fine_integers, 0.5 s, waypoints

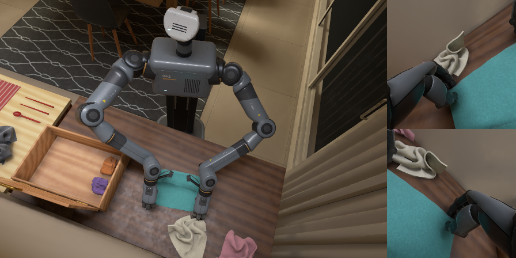R 616 -98 818, 4 0 -100, 99 -10 4, 15, tips 17 33 122, 25 63 124, 6 65 124, -14 63 121. L 643 124 817, 3 -1 -100, -99 11 -3, 15, tips 17 -33 122, 25 -64 124, 6 -66 124, -14 -64 121. Base. Camera 836 21 2074, -45 4 -89, -5 100 8
61580,-9772,81756,23094,20865,427,1496,1713,3253,12205,2497,6284,12360,560,6513,12388,-1405,6347,12082,64311,12438,81721,-20813,23273,-446,1533,1703,-3297,12193,2506,-6378,12369,560,-6584,12388,-1411,-6411,12095,0,0,0

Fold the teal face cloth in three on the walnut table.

61521,-9795,81620,22879,20675,732,0,2006,5962,11115,2358,4541,11773,560,5448,12069,-1383,5800,12083,64125,12522,81464,-20644,23092,-769,0,1967,-5997,11199,2367,-4819,11822,560,-5582,12081,-1387,-5846,12095,33,1,0
